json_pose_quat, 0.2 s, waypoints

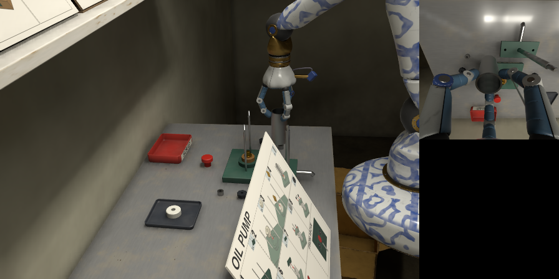R 440 -95 164, 1 1 -100, 31 95 1, 40, tips 0 -29 145, 24 14 146, -24 14 145. Base. Camera 116 1060 721, 38 -80 -47, -92 -40 -8
{"arm": {"position": [0.440, -0.095, 0.164], "rotation": [0.003, 0.159, 0.987, 0.005], "gripper": 0.040, "thumb": [0.000, -0.029, 0.145], "index": [0.024, 0.014, 0.146], "middle": [-0.024, 0.014, 0.145]}, "base": [0.000, 0.000, 0.000]}

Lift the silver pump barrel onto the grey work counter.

{"arm": {"position": [0.406, -0.124, 0.106], "rotation": [0.001, 0.159, 0.987, 0.001], "gripper": 0.025, "thumb": [0.000, -0.010, 0.138], "index": [0.002, 0.000, 0.134], "middle": [-0.002, 0.001, 0.134]}}
